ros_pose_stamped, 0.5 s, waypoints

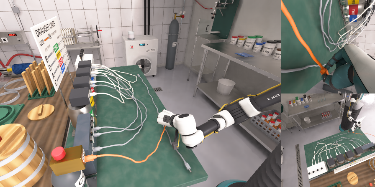R 342 -592 864, -61 -33 -72, 47 -88 0, 2, tips 14 35 124, 16 60 126, 7 45 63, -10 42 56, -22 41 51. Base. Camera 796 -217 1444, -49 -67 -56, -80 60 -1
pose: {position: {x: 0.3419, y: -0.5921, z: 0.8640}, orientation: {x: 0.900, y: 0.222, z: -0.364, w: 0.092}}
gripper: {position: 0.0021}
thumb: {thumb_x: 0.0140, thumb_y: 0.0352, thumb_z: 0.1241}
index: {index_x: 0.0160, index_y: 0.0598, index_z: 0.1258}
middle: {middle_x: 0.0068, middle_y: 0.0449, middle_z: 0.0628}
ring: {ring_x: -0.0104, ring_y: 0.0416, ring_z: 0.0564}
little: {little_x: -0.0219, little_y: 0.0412, little_z: 0.0514}
base: {forward: 0.0000, left: 0.0000, turn_left: 0.000}

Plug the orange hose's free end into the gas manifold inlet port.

pose: {position: {x: 0.4058, y: -0.5399, z: 0.8940}, orientation: {x: 0.853, y: 0.363, z: -0.345, w: 0.147}}
gripper: {position: 0.0000}
thumb: {thumb_x: 0.0193, thumb_y: 0.0685, thumb_z: 0.1075}
index: {index_x: 0.0225, index_y: 0.0247, index_z: 0.1067}
middle: {middle_x: 0.0068, middle_y: 0.0449, middle_z: 0.0626}
ring: {ring_x: -0.0103, ring_y: 0.0435, ring_z: 0.0555}
little: {little_x: -0.0215, little_y: 0.0412, little_z: 0.0512}
base: {forward: -0.0004, left: 0.0009, turn_left: 0.000}
